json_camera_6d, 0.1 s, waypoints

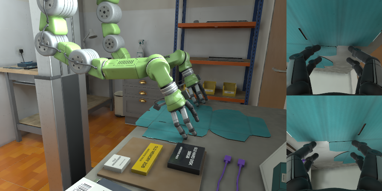R 175 116 752, 51 85 13, 32 -32 89, 91, tips 18 -54 147, 18 53 147, -18 53 146, -18 -53 146. L 307 29 1073, 43 90 -4, 42 -16 89, 69, tips 18 43 146, 18 -43 147, -18 -43 147, -18 43 146. Base. Camera 1189, 1 -96 -27
{"right": {"position": [0.175, 0.116, 0.752], "rotation": [-0.801, 0.409, 0.436, 0.320, -0.323, 0.891], "gripper": 0.091, "thumb": [0.018, -0.054, 0.147], "index": [0.018, 0.053, 0.147], "middle": [-0.018, 0.053, 0.146], "ring": [-0.018, -0.053, 0.146]}, "left": {"position": [0.307, 0.029, 1.073], "rotation": [-0.799, 0.404, 0.445, 0.419, -0.158, 0.894], "gripper": 0.069, "thumb": [0.018, 0.043, 0.146], "index": [0.018, -0.043, 0.147], "middle": [-0.018, -0.043, 0.147], "ring": [-0.018, 0.043, 0.146]}, "base": [0.000, 0.000, 0.000]}

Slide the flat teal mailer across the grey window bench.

{"right": {"position": [0.126, 0.115, 0.774], "rotation": [-0.866, 0.257, 0.429, 0.336, -0.335, 0.880], "gripper": 0.090, "thumb": [0.019, -0.053, 0.147], "index": [0.018, 0.053, 0.146], "middle": [-0.018, 0.054, 0.147], "ring": [-0.018, -0.053, 0.147]}, "left": {"position": [0.256, 0.027, 1.094], "rotation": [-0.867, 0.257, 0.428, 0.402, -0.148, 0.903], "gripper": 0.070, "thumb": [0.018, 0.043, 0.147], "index": [0.018, -0.043, 0.147], "middle": [-0.018, -0.043, 0.147], "ring": [-0.018, 0.043, 0.146]}, "base": [0.000, 0.000, 0.000]}
